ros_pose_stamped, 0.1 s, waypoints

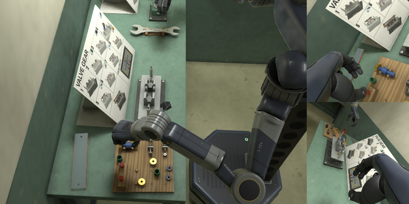R 431 -331 223, 12 27 -96, 37 88 29, 32, tips 15 24 124, 24 70 125, 6 70 125, -10 40 66, -21 39 59. L 532 268 164, 2 8 -100, -86 50 2, 27, tips 15 -26 124, 24 -68 125, 6 -68 125, -10 -40 66, -21 -39 60. Base. Camera 417 814 1217, 3 -56 -83, -100 -5 0
right_pose: {position: {x: 0.4314, y: -0.3309, z: 0.2228}, orientation: {x: 0.194, y: 0.970, z: 0.145, w: 0.031}}
right_gripper: {position: 0.0316}
right_thumb: {thumb_x: 0.0150, thumb_y: 0.0236, thumb_z: 0.1245}
right_index: {index_x: 0.0237, index_y: 0.0703, index_z: 0.1255}
right_middle: {middle_x: 0.0061, middle_y: 0.0703, middle_z: 0.1253}
right_ring: {ring_x: -0.0097, ring_y: 0.0401, ring_z: 0.0665}
right_little: {little_x: -0.0213, little_y: 0.0389, little_z: 0.0591}
left_pose: {position: {x: 0.5324, y: 0.2682, z: 0.1643}, orientation: {x: -0.497, y: 0.867, z: 0.029, w: 0.030}}
left_gripper: {position: 0.0275}
left_thumb: {thumb_x: 0.0151, thumb_y: -0.0255, thumb_z: 0.1243}
left_index: {index_x: 0.0236, index_y: -0.0683, index_z: 0.1252}
left_middle: {middle_x: 0.0058, middle_y: -0.0677, middle_z: 0.1251}
left_ring: {ring_x: -0.0097, ring_y: -0.0404, ring_z: 0.0663}
left_little: {little_x: -0.0215, little_y: -0.0391, little_z: 0.0598}
base: {forward: 0.0000, left: 0.0000, turn_left: 0.000}

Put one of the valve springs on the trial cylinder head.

right_pose: {position: {x: 0.4317, y: -0.3307, z: 0.2236}, orientation: {x: 0.194, y: 0.970, z: 0.145, w: 0.031}}
right_gripper: {position: 0.0310}
right_thumb: {thumb_x: 0.0151, thumb_y: 0.0234, thumb_z: 0.1245}
right_index: {index_x: 0.0238, index_y: 0.0703, index_z: 0.1251}
right_middle: {middle_x: 0.0061, middle_y: 0.0690, middle_z: 0.1249}
right_ring: {ring_x: -0.0098, ring_y: 0.0404, ring_z: 0.0662}
right_little: {little_x: -0.0205, little_y: 0.0381, little_z: 0.0604}
left_pose: {position: {x: 0.5587, y: 0.2664, z: 0.1176}, orientation: {x: -0.565, y: 0.823, z: 0.039, w: 0.050}}
left_gripper: {position: 0.0279}
left_thumb: {thumb_x: 0.0152, thumb_y: -0.0253, thumb_z: 0.1243}
left_index: {index_x: 0.0238, index_y: -0.0687, index_z: 0.1255}
left_middle: {middle_x: 0.0058, middle_y: -0.0679, middle_z: 0.1252}
left_ring: {ring_x: -0.0102, ring_y: -0.0404, ring_z: 0.0663}
left_little: {little_x: -0.0212, little_y: -0.0394, little_z: 0.0599}
base: {forward: 0.0001, left: -0.0003, turn_left: 0.000}
